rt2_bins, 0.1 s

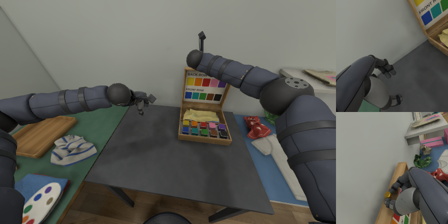R 799 -176 1128, 85 -5 -53, -6 -100 0, 3, tips 15 35 124, 16 60 125, 7 45 63, -10 43 56, -22 42 51. L 565 169 992, 17 -1 -99, -98 6 -17, 45, tips 15 -17 124, 24 -76 125, 6 -77 126, -10 -40 66, -21 -39 60. Base. Head 5 42. Camera 135 7 1369, 74 7 -67, 9 -100 0

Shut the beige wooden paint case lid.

0 122 128 128 128 128 128 255 128 128 128 128 128 128 128 128 128 128 128 128 128 128 128 128 128 128 128 128 128 136 128 128 128 128 128 128 128 128 128 128 128 128 128 128 128 128 128 128 128 128
